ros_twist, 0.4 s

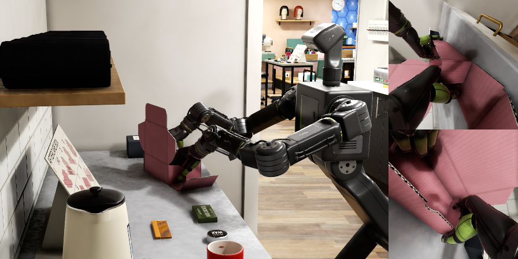R 564 -264 42, 13 -39 -91, 95 32 0, 50, tips 15 2 125, 18 91 126, 6 43 66, -10 43 61, -21 40 54. L 553 -57 24, 58 7 -81, -13 99 -1, 0, tips 16 -43 124, 21 -55 126, 4 -53 124, -12 -51 121, -27 -51 109. Base. Camera 815 1769 576, -17 -97 -20, -99 17 0

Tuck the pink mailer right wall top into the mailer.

right_twist: {linear: {x: -0.002, y: 0.000, z: 0.000}, angular: {x: 0.00, y: 0.00, z: 0.00}}
right_gripper: {position: 0.060}
right_thumb: {thumb_x: 0.000, thumb_y: -0.011, thumb_z: -0.002}
right_index: {index_x: 0.000, index_y: 0.020, index_z: -0.002}
right_middle: {middle_x: 0.000, middle_y: 0.000, middle_z: 0.015}
right_ring: {ring_x: 0.000, ring_y: -0.004, ring_z: 0.020}
right_little: {little_x: -0.001, little_y: -0.003, little_z: 0.011}
left_twist: {linear: {x: 0.000, y: 0.000, z: 0.000}, angular: {x: 0.00, y: 0.00, z: 0.00}}
left_gripper: {position: 0.000}
left_thumb: {thumb_x: 0.000, thumb_y: 0.000, thumb_z: 0.000}
left_index: {index_x: 0.000, index_y: 0.000, index_z: 0.000}
left_middle: {middle_x: 0.000, middle_y: 0.000, middle_z: 0.000}
left_ring: {ring_x: 0.000, ring_y: 0.000, ring_z: 0.000}
left_little: {little_x: 0.000, little_y: 0.000, little_z: 0.000}
cmd_vel: {linear: {x: 0.000, y: 0.000}, angular: {z: 0.000}}
